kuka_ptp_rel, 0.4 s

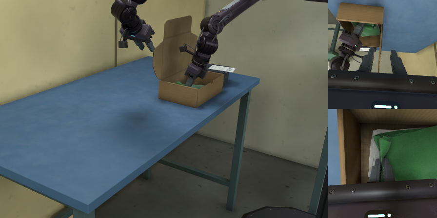R joints 58 -8 -108 43 -43 -26 131, 531 70 47, 34 3 -94, 11 -99 0, 5. L joints 79 30 -117 35 -42 64 26, 629 240 236, 0 -72 -69, 100 0 0, 34. Torso joints 927. Base. Camera -131 1461 560, 45 -81 -37, -86 -50 5

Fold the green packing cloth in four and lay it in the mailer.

R: PTP_REL {A1 -0.07, A2 -0.24, A3 0.00, A4 -0.27, A5 -0.04, A6 -0.03, A7 -0.02}
R: GRIP(31.9)
L: PTP_REL {A1 -0.04, A2 0.00, A3 -0.10, A4 -0.16, A5 0.09, A6 0.21, A7 -0.02}
